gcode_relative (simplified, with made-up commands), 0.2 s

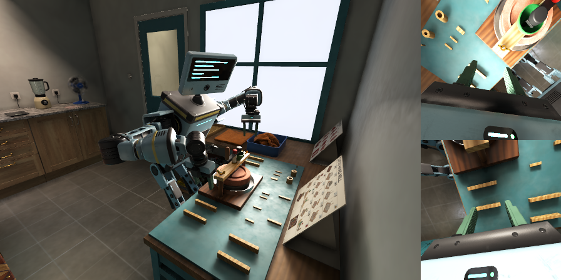R 416 -374 194, 0 26 -97, 100 0 0, 60. L 417 132 269, 13 -22 -97, -87 -50 0, 58. Base. Camera 799 -944 651, -49 79 -35, 85 53 1

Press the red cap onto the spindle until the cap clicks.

T2 G91 G1 X0.9 Y19.1 Z-4.2
